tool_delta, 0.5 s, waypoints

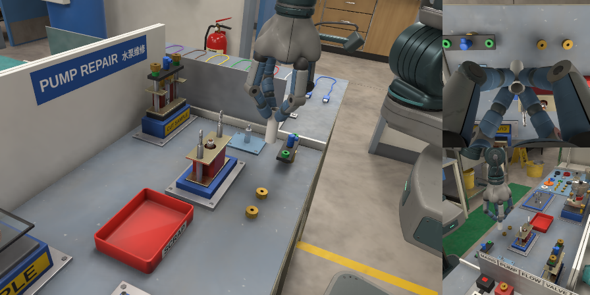R 117 250 535, -1 100 0, -94 -1 -35, 14, tips 0 -16 157, 17 0 156, 0 17 157, -16 0 157. Camera 408, 4 54 84, 100 -7 0

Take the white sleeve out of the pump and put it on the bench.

R504483579501500500486t500513493i481500489m500480489r521500488
